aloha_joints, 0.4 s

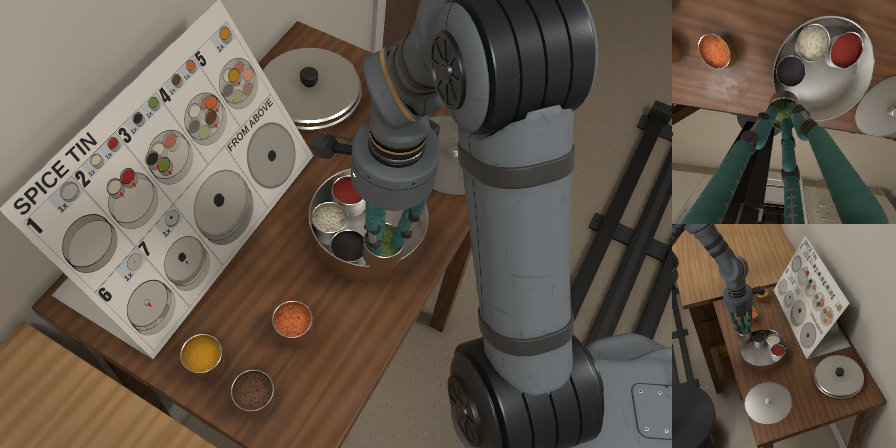R joints -27 68 25 123 -9 38 75, 431 -130 117, 0 1 -100, 79 -61 -1, 31. Torso joints 807. Camera 240 318 914, 27 -46 -85, -86 -52 0
[-0.465, 1.188, 0.433, 2.141, -0.159, 0.668, 1.317, 0.25, 0.807]

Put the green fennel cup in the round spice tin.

[-0.433, 1.225, 0.518, 2.043, -0.164, 0.675, 1.249, 0.24, 0.806]
